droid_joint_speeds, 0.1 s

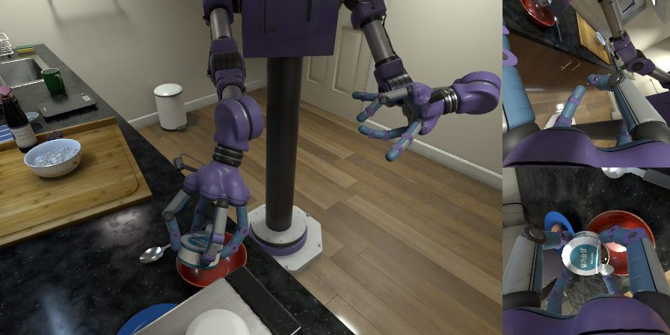R joints 61 -6 39 0 -87 -72, 902 -268 113, 47 -32 -82, -13 89 -43, 77, tips 0 -47 179, 46 -1 179, -1 50 179, -50 1 179. L joints 32 17 84 137 -126 162, 617 135 232, -3 -96 -29, 6 -29 96, 13, tips 0 16 179, 146 0 157, 0 -16 179, -143 0 160. Camera 1368 -166 644, -81 1 -58, 3 100 -2

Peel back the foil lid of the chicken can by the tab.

[-0.17, -0.03, 0.23, -0.26, 0.17, -0.03, 0.68, 0.000, 0.000, 0.000, 0.000, 0.000, 0.000, 0.000, 0.000, 0.000, 0.000, 0.000, 0.000, 0.00, 0.00, 0.00, 0.00, 0.00, 0.00, 0.93, 0.000, 0.000, 0.000, 0.000, 0.000, 0.000, 0.000, 0.000, 0.000, 0.000, 0.000, 0.000]
